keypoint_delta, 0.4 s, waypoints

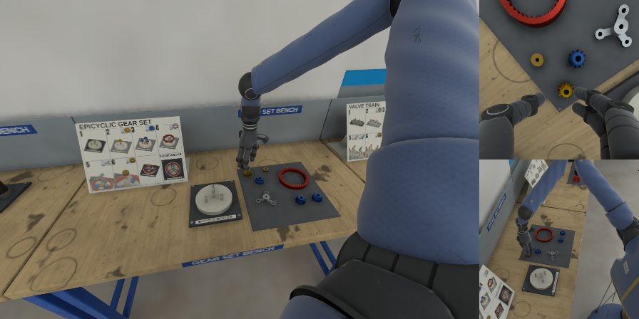R 42 521 670, 0 100 0, -50 0 -86, 49, tips 0 -36 177, 15 35 179, -15 36 178. Head -33 37. Camera 589, 0 60 80, 100 0 0

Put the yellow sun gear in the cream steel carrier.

R497533488502499492498499505t500499500i500500500m500500500
